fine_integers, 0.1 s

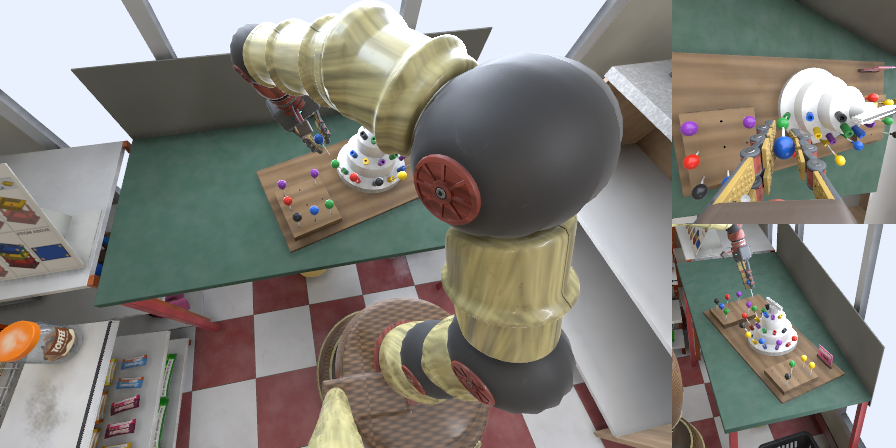R 552 168 212, 21 -34 -92, 28 -88 39, 21. Camera 38 186 721, 47 -5 -88, -11 -99 0
55187,16839,21181,27143,4580,2208,2094

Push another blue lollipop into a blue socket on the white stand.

56483,13074,20007,25784,4502,2726,1201
